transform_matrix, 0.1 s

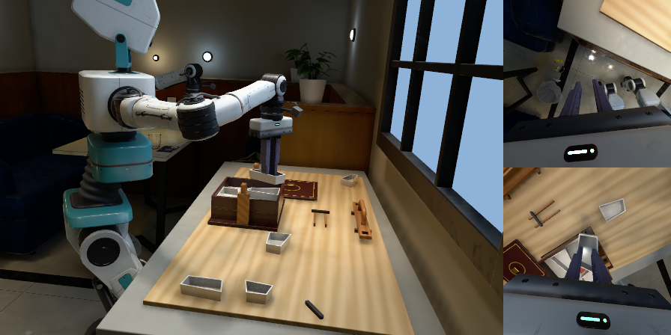R 404 -409 179, 0 0 -100, -97 -25 0, 21. L 407 294 183, 1 0 -100, -5 -100 0, 28. Base. Camera -151 -1390 519, 43 86 -27, 90 -44 4
right matrix: 0.252 -0.968 0.000 0.404 -0.968 -0.252 -0.004 -0.409 0.004 0.001 -1.000 0.179; gripper: 0.021
left matrix: 0.999 -0.050 0.006 0.407 -0.050 -0.999 0.002 0.294 0.006 -0.003 -1.000 0.183; gripper: 0.028
base: 0.000 0.000 0.000

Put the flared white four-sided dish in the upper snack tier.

right matrix: 0.494 -0.869 -0.002 0.433 -0.869 -0.494 0.004 -0.357 -0.005 -0.001 -1.000 0.163; gripper: 0.030
left matrix: 0.999 -0.050 0.006 0.407 -0.050 -0.999 0.001 0.294 0.006 -0.001 -1.000 0.183
